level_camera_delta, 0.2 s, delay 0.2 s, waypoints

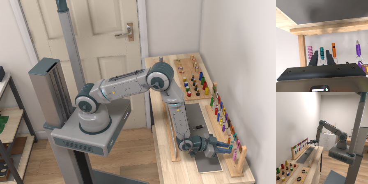R 344 1123 944, 93 36 6, -6 -1 100, 26. Base. Camera 1218, -5 62 78, 100 7 0

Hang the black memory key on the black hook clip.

R488492499500500500501 B500500500
